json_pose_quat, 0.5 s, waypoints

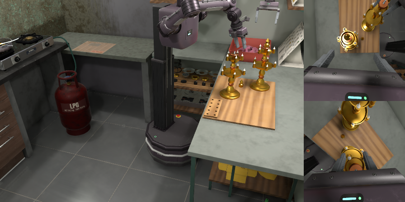R 501 -14 1123, 26 16 -95, 90 -39 18, 48. L 569 207 1235, 6 -36 -93, -99 -17 0, 110. Base. Camera 1071 -1711 1763, -52 68 -51, 81 59 -4
{"right": {"position": [0.501, -0.014, 1.123], "rotation": [0.007, 0.818, 0.554, 0.153], "gripper": 0.048}, "left": {"position": [0.569, 0.207, 1.235], "rotation": [0.117, 0.752, -0.633, 0.141], "gripper": 0.110}, "base": [0.000, 0.000, 0.000]}

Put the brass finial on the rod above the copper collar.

{"right": {"position": [0.479, 0.068, 1.033], "rotation": [0.026, 0.914, 0.293, 0.279]}, "left": {"rotation": [0.117, 0.752, -0.633, 0.140]}}
